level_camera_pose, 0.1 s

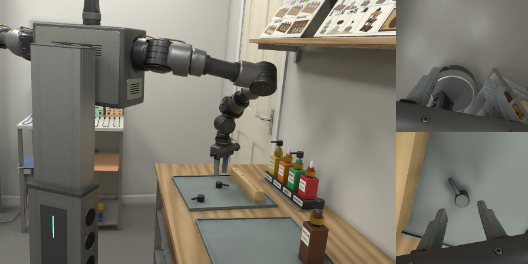R 133 518 1527, 0 100 0, -65 0 -76, 47. L -739 363 1880, 0 100 0, 89 0 47, 68. Base. Camera 598, 2 22 97, 100 -7 0
R533629632500600500435500424047 L315591720500600500589500547068 B500500500

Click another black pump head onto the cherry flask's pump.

R533630632500600500435500424047 L315591720500600500588500547068
